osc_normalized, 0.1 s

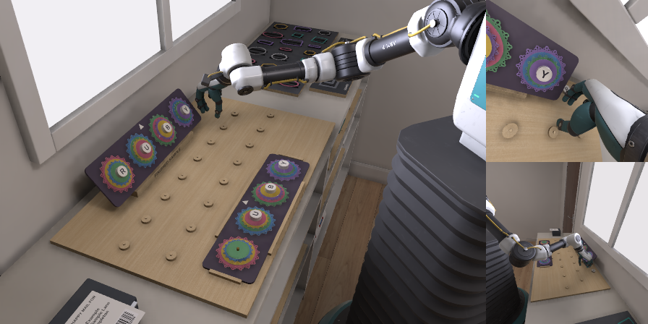R 397 -644 62, -5 1 -100, 43 -90 -3, 38, tips 15 20 124, 24 73 126, 6 73 125, -10 40 66, -22 39 60. Base. Camera 762 460 756, -32 -73 -61, -92 38 2

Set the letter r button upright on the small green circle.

[0.053, -0.109, -0.016, -0.005, -0.021, 0.097, 0.20, 0.000, 0.000, 0.000, 0.000, 0.000, 0.000, 0.000, 0.000, 0.000, 0.000, 0.000, 0.000, 0.000, 0.000, 0.000, 0.000, 0.000, 0.000]
